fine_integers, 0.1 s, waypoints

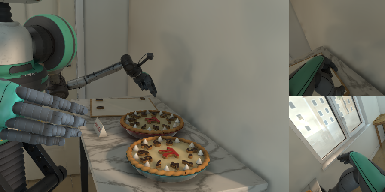R 420 -284 327, 35 85 -39, 93 -35 7, 96, tips 15 -12 123, 21 106 124, 4 106 125, -13 107 122, -28 104 102. L 265 672 108, 53 13 -84, 24 -97 1, 28, tips 15 -17 124, 15 -77 125, 6 -43 74, -10 -40 66, -21 -39 60. Base. Camera 704 -654 473, -34 90 -27, 93 36 3
41972,-28443,32654,-17999,-13044,-12573,9600,1494,-1202,12307,2111,10564,12424,395,10632,12533,-1254,10667,12163,-2813,10436,10223,26481,67163,10789,-29316,-3601,-8691,2841,1469,-1692,12406,1502,-7739,12513,602,-4326,7439,-959,-4046,6556,-2120,-3894,5951,0,0,0

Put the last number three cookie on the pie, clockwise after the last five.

42034,-28486,32636,-18005,-13043,-12582,9600,1492,-1200,12307,2112,10562,12425,393,10631,12533,-1256,10666,12164,-2814,10435,10224,19758,76372,9789,-27092,-10822,-5940,2825,1477,-1769,12406,1452,-7737,12488,598,-4327,7450,-968,-4058,6435,-2108,-3913,5937,-52,-14,-4
